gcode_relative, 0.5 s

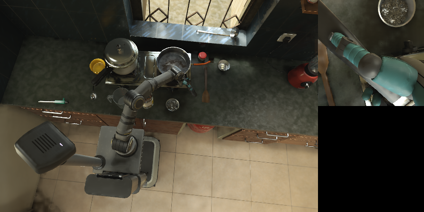R 533 -371 164, 47 -74 -47, -27 39 -88, 0, tips 92 28 56, 17 31 93, 5 29 83. Base. Camera -63 -213 1402, 30 2 -95, 10 -100 1

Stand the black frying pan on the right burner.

G91 G1 X0.3 Y0.1 Z-3.8 A-0.3 B-0.3 C0.0 S0.0
M100 (thumb) 1.3 0.9 -1.7
M100 (middle) -0.2 7.3 8.8
